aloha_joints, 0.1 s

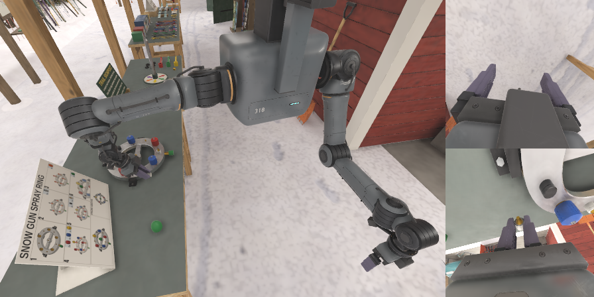R joints 107 75 119 96 49 30 20, -86 -547 66, -3 49 -87, -99 12 10, 19. L joints 20 -1 -6 82 4 -102 1, 542 206 48, 0 0 -100, 0 -100 0, 94. Torso joints 529. Base. Camera 641 -354 832, -70 19 -69, 28 96 -3
[0.344, -0.019, -0.100, 1.431, 0.078, -1.775, 0.024, 1.00, 1.868, 1.303, 2.070, 1.671, 0.851, 0.515, 0.357, 0.20, 0.529, 0.000, 0.000, 0.000]

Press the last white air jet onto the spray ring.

[0.344, -0.019, -0.100, 1.431, 0.078, -1.776, 0.024, 1.00, 1.860, 1.235, 1.986, 1.732, 0.844, 0.509, 0.541, 0.00, 0.530, 0.000, 0.000, 0.000]
